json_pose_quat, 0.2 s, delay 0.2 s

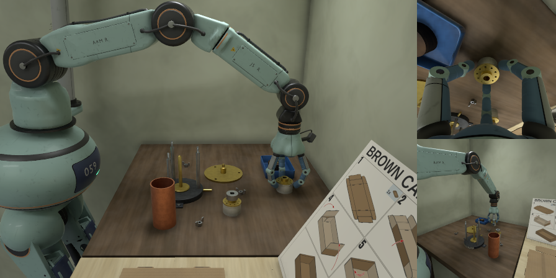R 652 60 831, 0 0 -100, 14 -99 0, 51, tips 0 -34 146, 29 16 147, -29 17 147. Camera 553 -808 1274, -13 93 -35, 99 14 0
{"arm": {"position": [0.652, 0.060, 0.831], "rotation": [0.000, -0.998, -0.069, 0.001], "gripper": 0.051, "thumb": [0.000, -0.034, 0.146], "index": [0.029, 0.016, 0.147], "middle": [-0.029, 0.017, 0.147]}}

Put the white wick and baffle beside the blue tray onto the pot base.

{"arm": {"gripper": 0.028, "thumb": [0.000, -0.027, 0.146], "index": [0.022, 0.014, 0.147], "middle": [-0.021, 0.012, 0.147]}}
